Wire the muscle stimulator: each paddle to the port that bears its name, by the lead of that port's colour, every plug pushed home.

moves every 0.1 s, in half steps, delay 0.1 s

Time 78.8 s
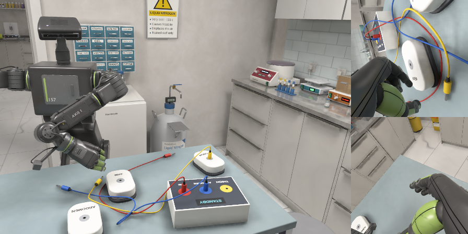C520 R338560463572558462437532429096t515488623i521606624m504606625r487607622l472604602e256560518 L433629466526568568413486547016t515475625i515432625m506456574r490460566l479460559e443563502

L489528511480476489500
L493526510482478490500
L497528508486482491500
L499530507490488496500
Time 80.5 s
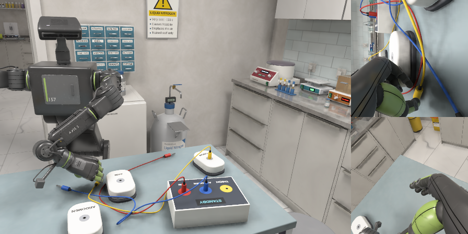C520 R338560463572558462437532429096t515488623i521606624m504606625r487607622l472604602e255560518 L430645467520577561405500531012t515472625i515433625m506456574r490459566l479460559e439574500

L501512504
hold
L501500501
Lt501500500
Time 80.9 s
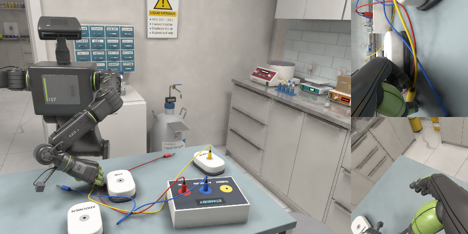C520 R338560463572558462437532429096t515488623i521606624m504606625r487607622l472604602e255560518 L430647467520577561405500531014t514473624i515433625m506456574r490459566l479460559e439575500

hold
Lt501494500i500504500
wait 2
Lt501494500i501505500
Lt501495500i501505500
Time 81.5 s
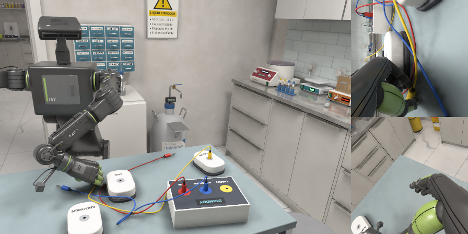C520 R338560463572558462437532429096t515488623i521606624m504606625r487607622l472604602e256560518 L430647467520577561405500531007t514468625i515436626m506456574r490459566l479460559e439575500

Lt501495500i501505500
Lt500499499i500503499
Lt501494498i501507498
Lt501489496i502512496m500500497r500500497l500500498
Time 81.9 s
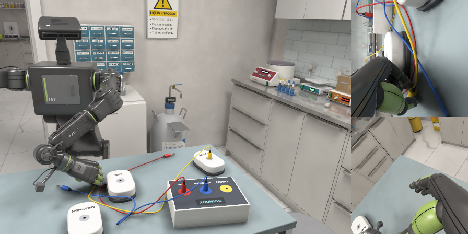C520 R338560463572558462437532429096t515488623i521606624m504606625r487607622l472604602e256560518 L430647467520577561405500531004t515466624i515438626m506456574r490459566l479460559e439575500

Lt502485495i503515495
Lm500500497r500500497l501500497
Lm500500497r500500497
Lm500500497l501499498
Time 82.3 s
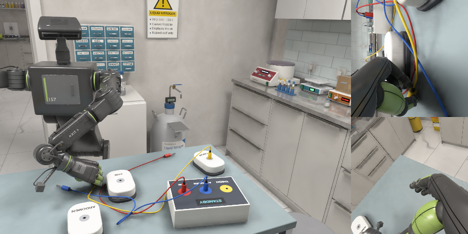C520 R338560463572558462437532429096t515488623i521606624m504606625r487607622l472604602e256560518 L430647467520577561405500531002t515464624i516438625m506456571r490460563l479460557e439575500

Lm500500497r500500497l500500498
Lm500500497r500500497l500500498
hold
Lm500500497r500499497l500499498
